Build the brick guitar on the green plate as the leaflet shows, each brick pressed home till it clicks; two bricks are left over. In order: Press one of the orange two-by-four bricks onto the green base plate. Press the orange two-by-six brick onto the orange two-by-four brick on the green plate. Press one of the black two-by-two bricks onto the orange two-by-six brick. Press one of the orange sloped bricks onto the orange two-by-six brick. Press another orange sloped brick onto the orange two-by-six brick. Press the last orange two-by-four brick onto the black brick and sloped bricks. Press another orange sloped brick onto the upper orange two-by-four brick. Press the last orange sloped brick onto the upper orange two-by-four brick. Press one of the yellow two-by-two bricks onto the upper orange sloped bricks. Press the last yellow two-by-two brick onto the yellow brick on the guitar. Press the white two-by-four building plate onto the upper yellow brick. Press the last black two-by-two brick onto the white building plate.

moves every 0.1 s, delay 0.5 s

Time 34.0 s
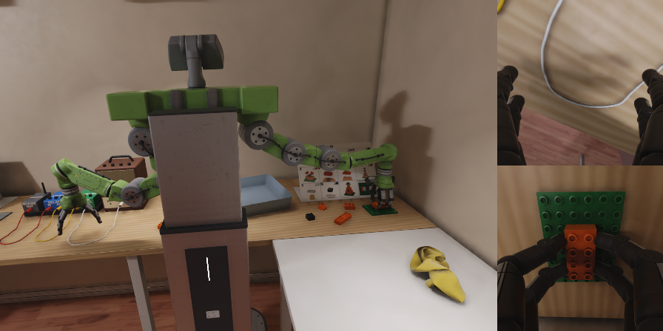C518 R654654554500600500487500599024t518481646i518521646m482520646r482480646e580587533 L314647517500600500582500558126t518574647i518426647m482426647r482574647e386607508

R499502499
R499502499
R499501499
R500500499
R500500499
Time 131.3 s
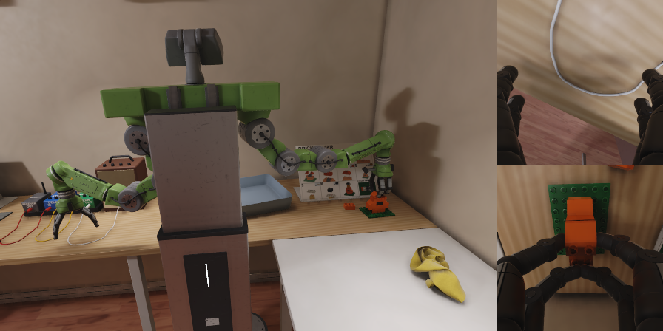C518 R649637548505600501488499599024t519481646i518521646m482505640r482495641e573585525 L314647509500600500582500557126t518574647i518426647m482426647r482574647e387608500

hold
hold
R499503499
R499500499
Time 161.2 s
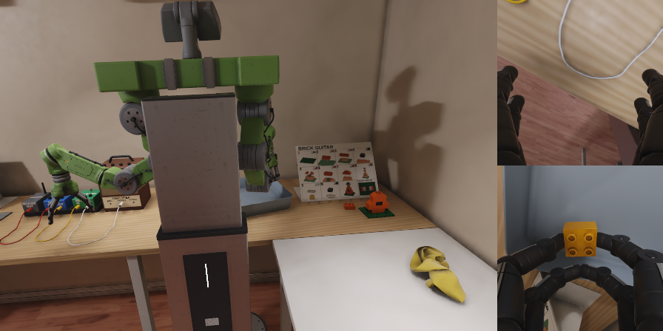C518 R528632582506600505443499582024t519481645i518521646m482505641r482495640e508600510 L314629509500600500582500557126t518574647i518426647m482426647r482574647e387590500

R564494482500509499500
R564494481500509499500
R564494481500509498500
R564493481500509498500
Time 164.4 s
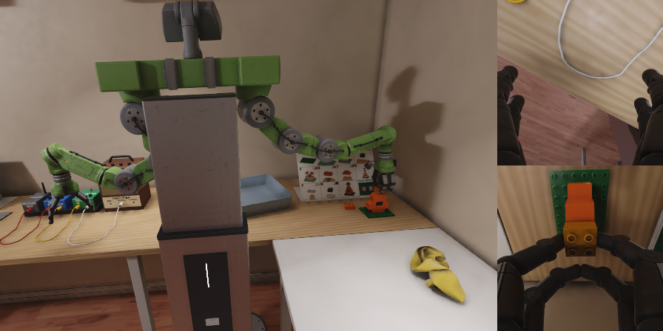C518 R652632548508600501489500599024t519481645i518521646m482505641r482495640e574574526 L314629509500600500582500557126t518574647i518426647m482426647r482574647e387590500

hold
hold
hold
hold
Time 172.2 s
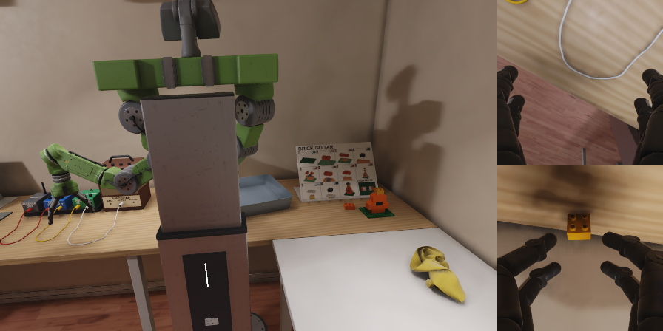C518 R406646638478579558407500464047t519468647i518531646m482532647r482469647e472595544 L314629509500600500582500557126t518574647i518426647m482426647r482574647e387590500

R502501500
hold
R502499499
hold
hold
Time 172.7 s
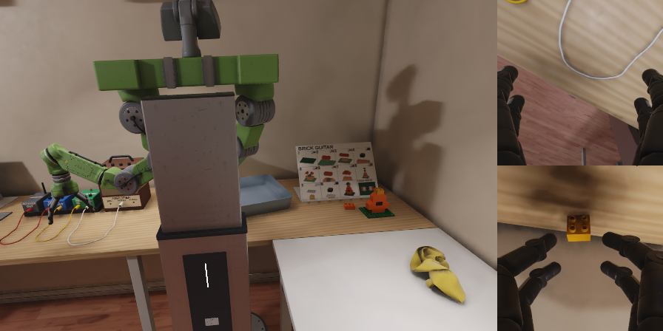C518 R406646638478579557407500464047t519468647i518531646m482532647r482469647e472595544 L314629509500600500582500557126t518574647i518426647m482426647r482574647e387590500

R497500509
R493502518500499500500
R493508519
R496515512500499500500
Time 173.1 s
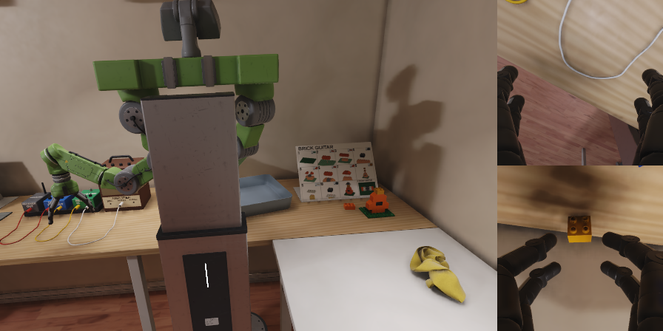C518 R407647638477579557407500464047t519468647i518531646m482532647r482469647e472595544 L314629509500600500582500557126t518574647i518426647m482426647r482574647e387590500

R498516505
R500513500t500503500i500498500m500497500r500503500
R501507498t500505500i500492500m500492500r500505500
R501503499t500505500i500490500m500494500r500505500
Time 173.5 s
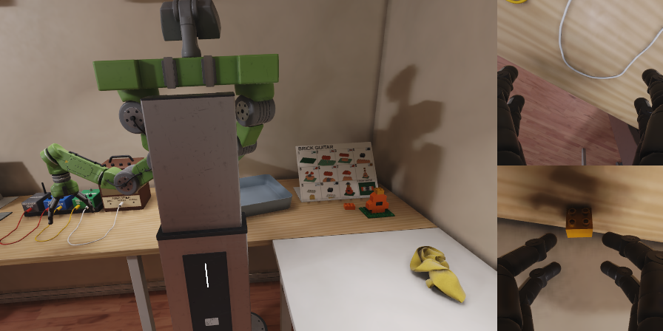C518 R405648643477579557407500463047t519468647i518531646m482532647r482469647e470592547 L314629509500600500582500557126t518574647i518426647m482426647r482574647e387590500

R501500500t500505500i500496500m500495500r500505500
Rt500505500i500496500m500495500r500505500
Rt500503499i500496499m500495499r500505499
Rt500514495i500479493m500480493r500520493
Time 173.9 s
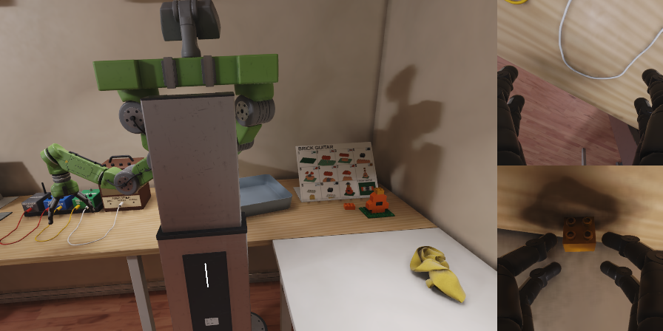C518 R404654645477579557407500462045t519470647i518531646m482531647r482470647e467588552 L314629509500600500582500557126t518574647i518426647m482426647r482574647e387590500

Rt500504499i500496499m500496499r500505499
Rt500511497i500487496m500489496r500512496
Rt500517494i500479492m500487495r500514495
Rt500515495i500480493m500487495r500513495
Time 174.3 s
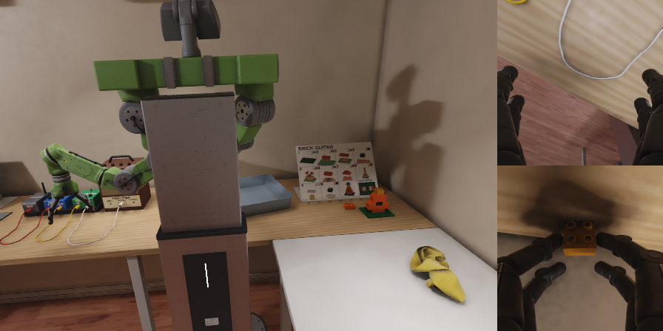C518 R404655645477579557407500462032t519475647i518524646m482524647r482475647e467588552 L314629509500600500582500557126t518574647i518426647m482426647r482574647e387590500

Rt500513497i500483495m500495499r500505499
Rt500509498i500488497m500503502r500497502
R501498498t500507499i500491498m500506503r500494503
Rt500505499i500493498m500507503r500493503
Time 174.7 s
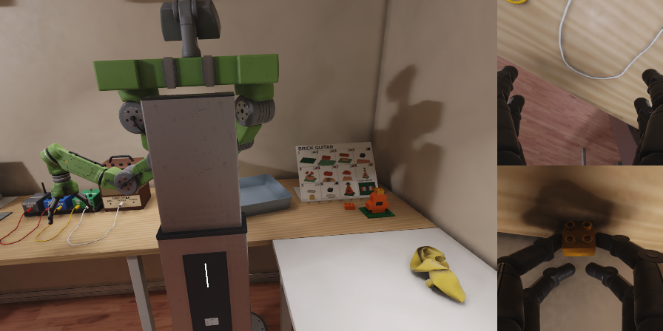C518 R404655645477579557407500462027t519478646i518521646m482512643r482488643e467588552 L314629509500600500582500557126t518574647i518426647m482426647r482574647e387590500

Rt500504498i500494498m500507502r500492502
Rt500503499i500495499m500506502r500494502
Ri500496499m500505501r500495501
Rt500502499i500497499m500504501r500496501
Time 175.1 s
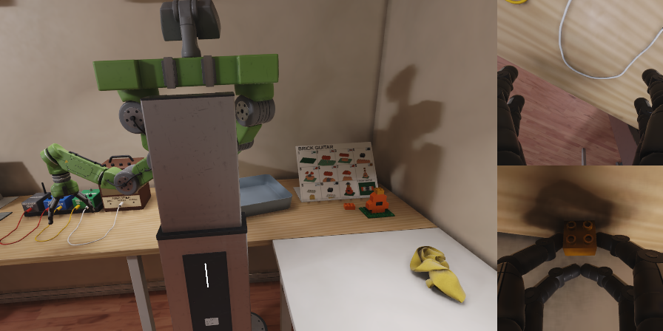C518 R404655645477579557407500462027t519479647i518522646m482508642r482492642e467588552 L314629509500600500582500557126t518574647i518426647m482426647r482574647e387590500

R501491499m500503501
R501479498i500498500r500498501
R501473486496500498500t500502500
R499476465490500496500i500497499r500499500
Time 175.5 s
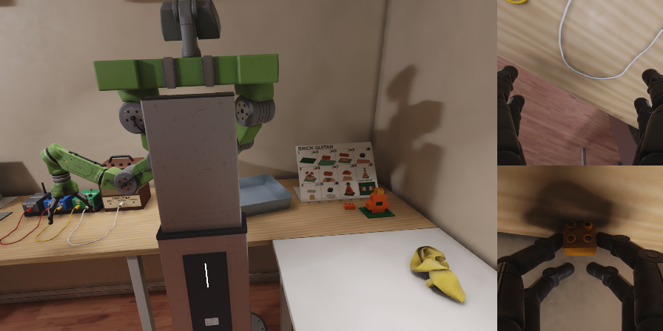C518 R404655645477579557407500462028t519478647i518522647m482515645r482484645e467588552 L314629509500600500582500557126t518574647i518426647m482426647r482574647e387590500

R497484449485500494500
R497494440482500492500
R497501437480500491500m500501500
R496504437480500491500i500498500
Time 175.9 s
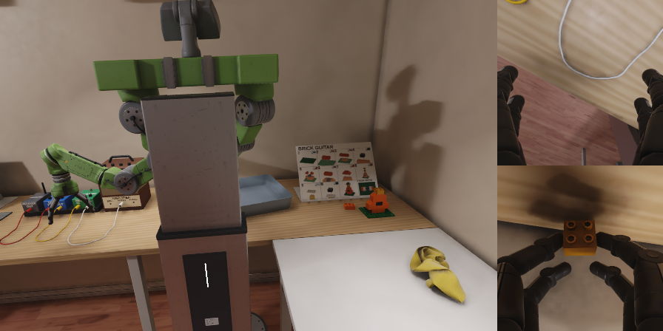C518 R404649644477579557407500462029t519478646i518523647m482519646r482481646e468589551 L314629509500600500582500557126t518574647i518426647m482426647r482574647e387590500

R496504437480500491500r500499500
R497503437479500491500
R498509444482500492500
R498518458486500494500
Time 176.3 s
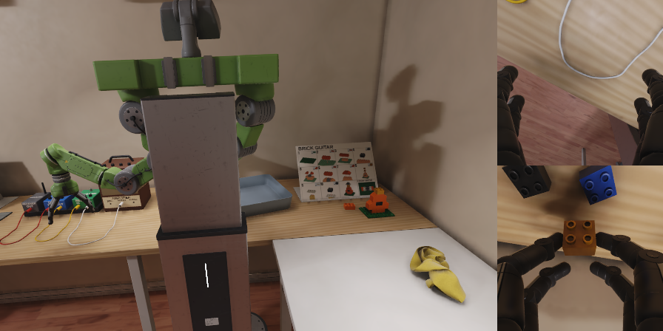C518 R402644622484591538408500462029t519478647i518522646m482519646r482481646e467591545 L314629509500600500582500557126t518574647i518426647m482426647r482574647e387590500

R500524473491500496500
R501523488
R500517498498500500500
R499508503499500500500
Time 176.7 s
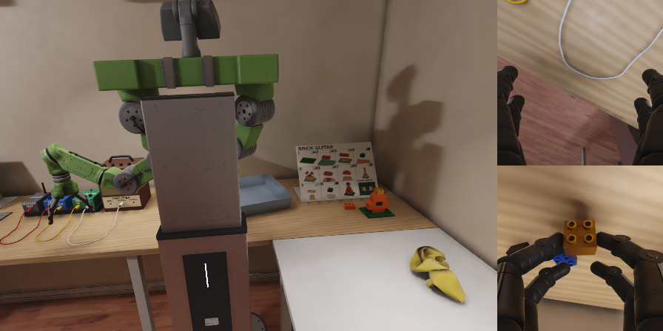C518 R400646596495599511408500462029t519478647i518523647m482520646r482480646e464590541 L314629509500600500582500557126t518574647i518426647m482426647r482574647e387590500

R499502506
R499501505
R498502505
R498503505
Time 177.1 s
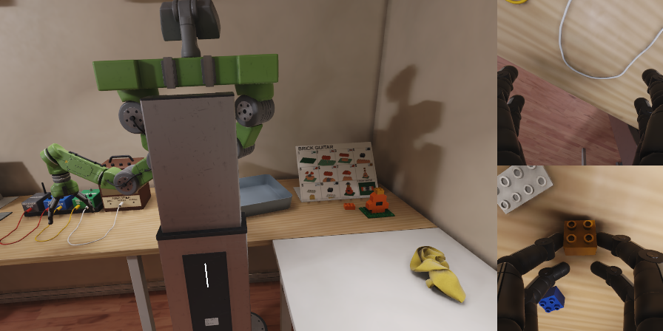C518 R399655586500600501408501462029t519478647i518523647m482520646r482480646e461590539 L314629509500600500582500557126t518574647i518426647m482426647r482574647e387590500

R499503504
R500503503t500501499
R500501502i500499500
R501499501t500499500i500501500
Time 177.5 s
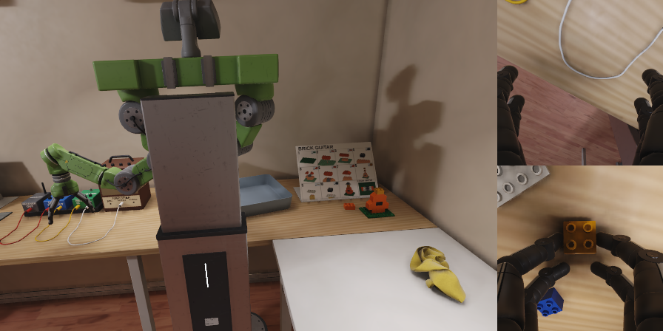C518 R399657588500600500408500462029t519478647i518523647m482520646r482480646e460588541 L314629509500600500582500557126t518574647i518426647m482426647r482574647e387590500

Rm500501500r500499500
Rt500498500i500502500m500502500r500498500
Rt500497500i500503500m500503500r500497500
Rt500497500i500503500m500504500r500496500
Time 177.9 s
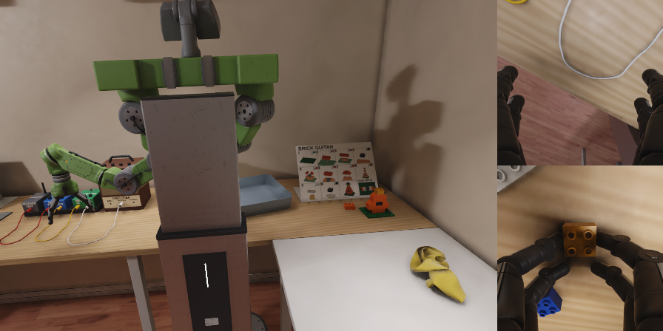C518 R398659591500600500407500462028t519478647i518522647m482520646r482480646e458586543 L314629509500600500582500557126t518574647i518426647m482426647r482574647e387590500

Rt500492500i500508500m500510500r500491500
hold
Ri500505499m500507500r500493500
hold
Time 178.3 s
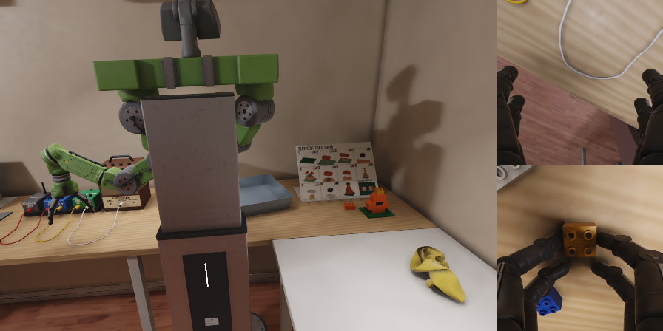C518 R398659591500600500408500462032t519476647i518524647m482521646r482479646e458586543 L314629509500600500582500557126t518574647i518426647m482426647r482574647e387590500

hold
hold
hold
hold
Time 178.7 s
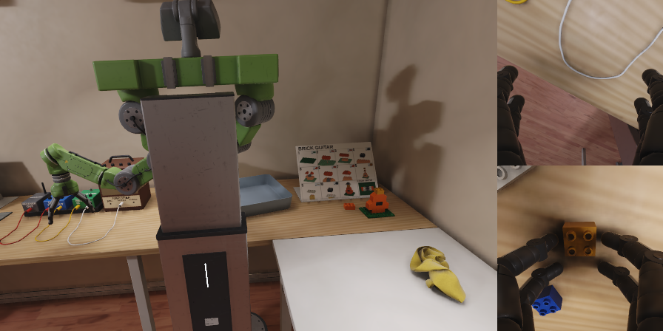C518 R398659591500600500408500462046t519469647i518531647m482529646r482471646e458586543 L314629509500600500582500557126t518574647i518426647m482426647r482574647e387590500

R501490499
R502480498
R504474491502500501500
R507474485504500502500t500501500
R509482482504500502500t500505499i500495499m500494499r500505499
R508491483504500501500t500501500i500499500m500500501r500501500
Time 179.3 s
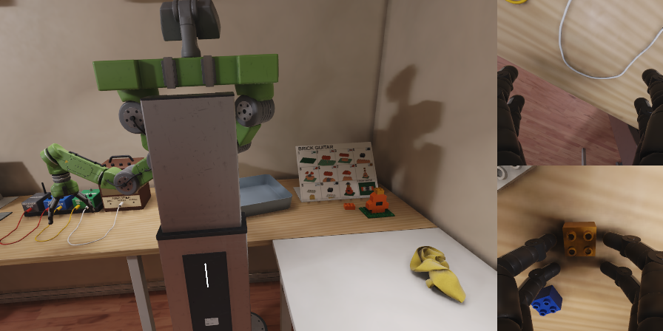C518 R398659591500600500408500462048t519468647i518532646m482531646r482468646e458586543 L314629509500600500582500557126t518574647i518426647m482426647r482574647e387590500

R505497490
Ri500501501m500503501
R500500499m500501500
hold
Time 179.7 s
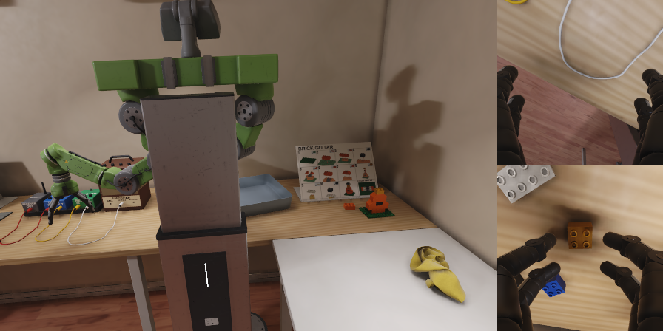C518 R399650588498600503407500462048t519468647i518532646m482531646r482468646e462590539 L314629509500600500582500557126t518574647i518426647m482426647r482574647e387590500

hold
hold
R497503508
R493509517
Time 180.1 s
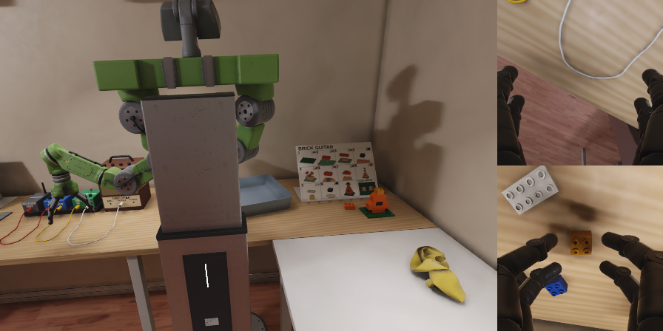C518 R401647584497600507407500462046t519469647i518531646m482531647r482470646e465593535 L314629509500600500582500557126t518574647i518426647m482426647r482574647e387590500

R493515517
R496519511500500501500
R499518505
R501514500t500503500i500497500m500497500r500502501
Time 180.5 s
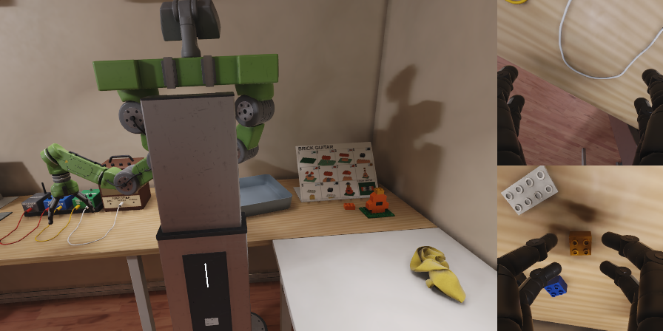C518 R400648584498600507408500462046t519469647i518531647m482531647r482470646e465593535 L314629509500600500582500557126t518574647i518426647m482426647r482574647e387590500

R501507499t500509500i500491500m500491500r500508501
R502504499t500512500i500488500m500487500r500511500
Rt500512500i500488500m500487500r500513500
R501500499t500504499i500494498m500494498r500506498
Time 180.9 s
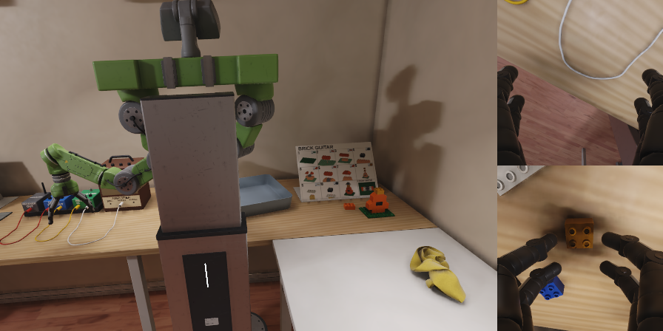C518 R398655590498600506407500462046t519469647i518531647m482531647r482470646e461590539 L314629509500600500582500557126t518574647i518426647m482426647r482574647e387590500

Rt500515493i500476490m500479490r500521491
Rt500528485i500460477m500465479r500535479
Rt499534480i500454470m500462473r500539473
Rt499533481m500473481r500528481
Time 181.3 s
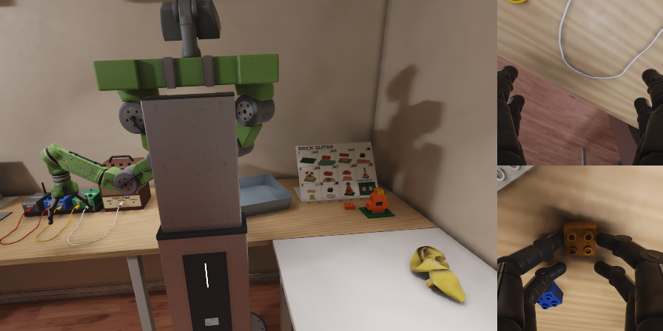C518 R398658591497600507407500462029t519478647i518523647m482522647r482477647e461590540 L314629509500600500582500557126t518574647i518426647m482426647r482574647e387590500

Rt500534481i500452470m500472481r500529481
hold
R501497500
R503485500
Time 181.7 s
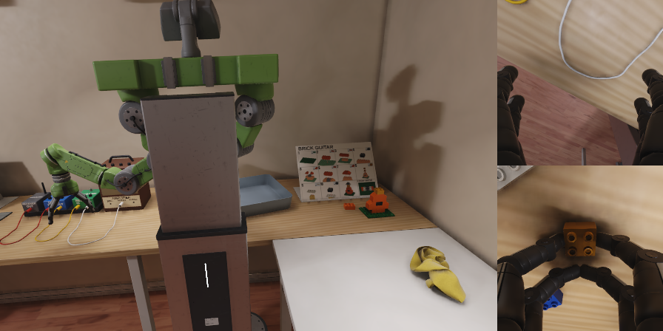C518 R398658590497600507408500462025t519480646i518521646m482505640r482494640e461590540 L314629509500600500582500557126t518574647i518426647m482426647r482574647e387590500

R508473499
R525466499
R544465500
R556467501499499499500
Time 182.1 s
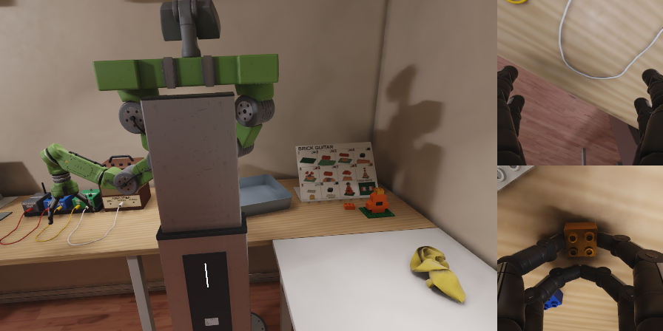C518 R398658590497600507408500462024t519481645i518521646m482504640r482495640e461590540 L314629509500600500582500557126t518574647i518426647m482426647r482574647e387590500

R561471501499498499500
R563476500
R565481500
R566487500
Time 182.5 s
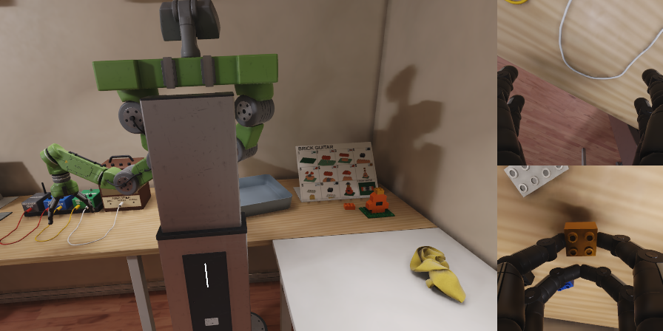C518 R405647591497600507408500462024t519481645i518521646m482504640r482495640e465592538 L314629509500600500582500557126t518574647i518426647m482426647r482574647e387590500

R567492499
R567496499
R568499499
R568500499500499499500
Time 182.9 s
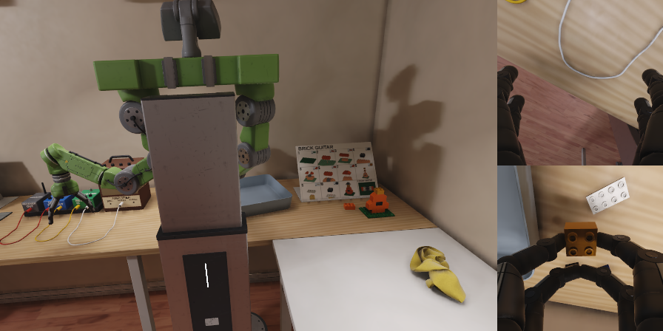C518 R430635590496600507408499460024t519481645i518521646m482504640r482495640e480597533 L314629509500600500582500557126t518574647i518426647m482426647r482574647e387590500

R568501499
R568501499
R569501498
R568500498
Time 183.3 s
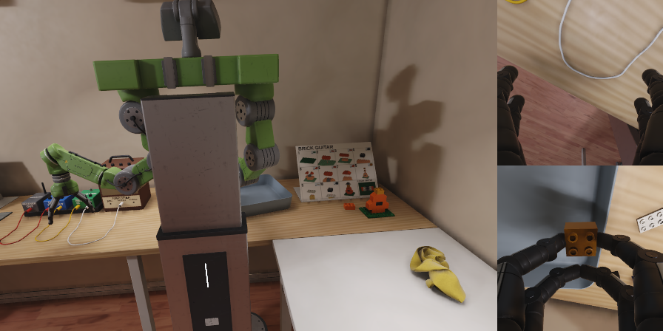C518 R458632590496600507408499460024t519481645i518521646m482504640r482495640e494599525 L314629509500600500582500557126t518574647i518426647m482426647r482574647e387590500

R568500497499499498500
R568500496499497498500
R568499495500495499500
R568498493500493499500
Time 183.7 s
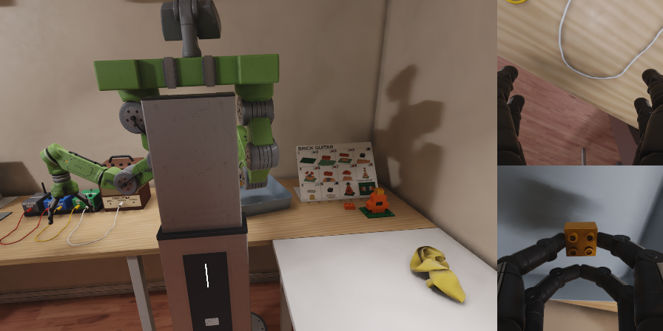C518 R483632589495600507409499459024t519481645i518521646m482504640r482495640e504599516 L314629509500600500582500557126t518574647i518426647m482426647r482574647e387590500

R568497490500491498500
R567496488500489498500
R567495486500487499500
R567494484500484499500
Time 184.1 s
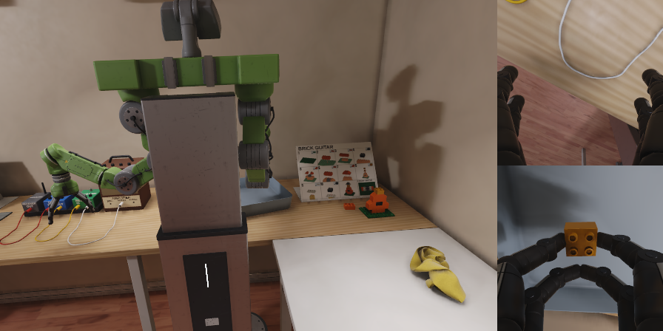C518 R515632587496600506410499456024t519481645i518521646m482504640r482495640e507597512 L314629509500600500582500557126t518574647i518426647m482426647r482574647e387590500

R566493483500482499500
R565492481500480498500
R565491479500479498500
R564491478500478499500
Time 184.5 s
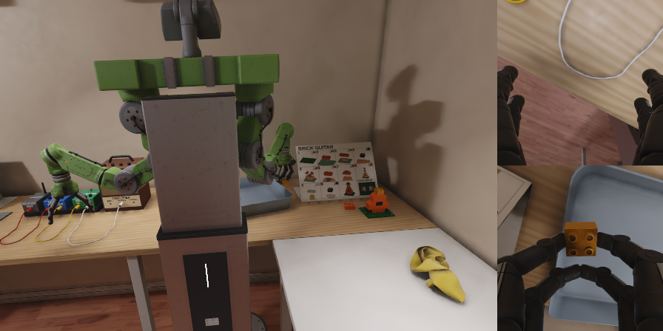C518 R543631583495600506417499444024t519481645i518521646m482504640r482495640e511593514 L314629509500600500582500557126t518574647i518426647m482426647r482574647e387590500

R564491478500477499500t499533483i500452469r500529480
R564491478500477498500
R564491477500477498500e540474508 Le500501500
R564491477500478499500
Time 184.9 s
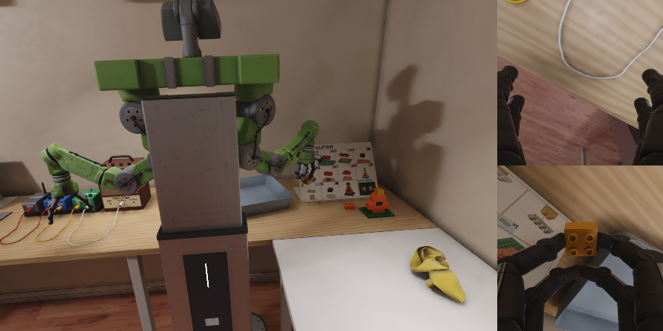C518 R570628575494600504435499424024t519481645i518521646m482504640r482495640e520587519 L314629509500600500582500557126t518574647i518426647m482426647r482574647e387590500

R564492478500480499500
R564494477500482498500
R563494477501484498500
R562495477501486498500
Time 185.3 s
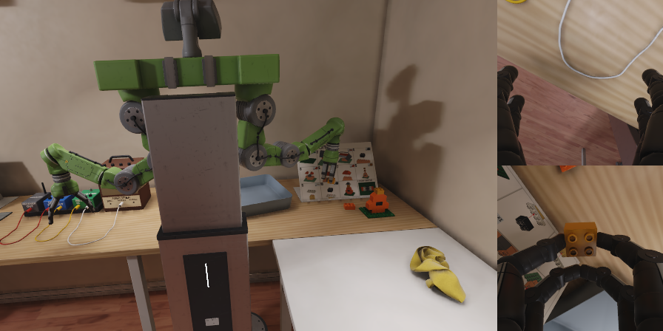C518 R596624566493600502464499407024t518481645i518521646m482504640r482495640e535578524 L314629509500600500582500557126t518574647i518426647m482426647r482574647e387590500

R557497479501488498500e546480500
R539505485500492498500
R521512492500496498500
R507509497
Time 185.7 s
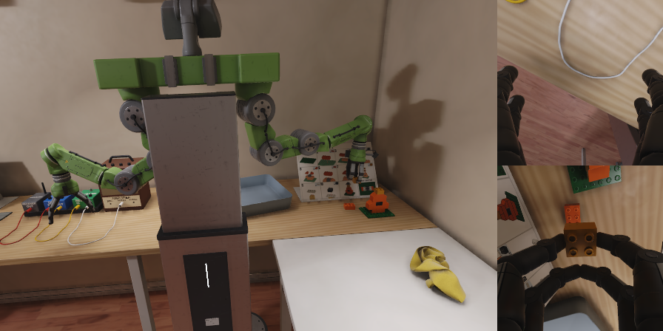C518 R623622556492600500491499400024t518481646i518521646m482504640r482495640e555567526 L314629509500600500582500557126t518574647i518426647m482426647r482574647e386590500

R501503498
R499500499
hold
hold
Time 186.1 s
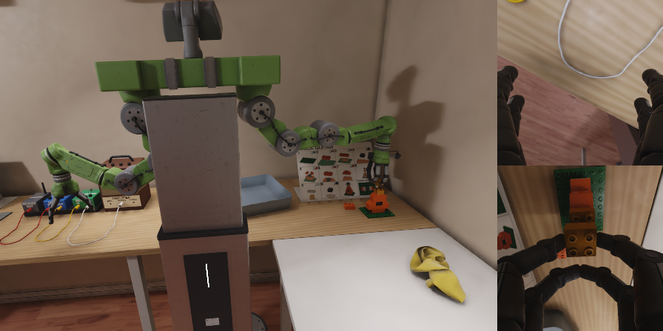C518 R642622549492600499505499400024t518481646i518521646m482504640r482495640e573558526 L315629509500600500582500557126t518574647i518426647m482426647r482574647e386591500

hold
hold
R498499500
hold
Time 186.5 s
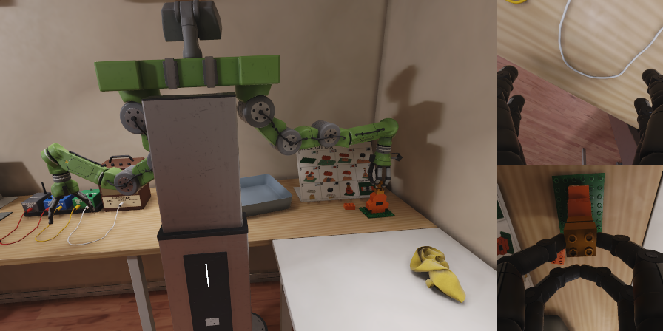C518 R644625548493600499506499400024t518481646i518521646m482504640r482495640e575559526 L314629509500600500582500557126t518574647i518426647m482426647r482574647e386591500

hold
R500499499t501533482i499452468
Ri499452468
R499500499500499500500i499452468
